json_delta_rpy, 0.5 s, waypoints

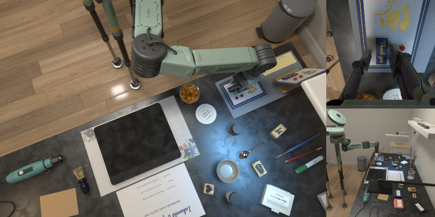R 704 30 42, 0 0 -100, 94 -34 1, 38. Base. Camera 710 -404 886, -18 16 -97, 70 72 -1

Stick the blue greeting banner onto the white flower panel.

{"arm": {"position": {"x": -21.9, "y": 7.7, "z": -6.2}, "rotation": {"roll": 0.0, "pitch": 0.1, "yaw": 0.0}}, "base": {"forward": -0.2, "left": -0.2, "turn_left": 0.0}}
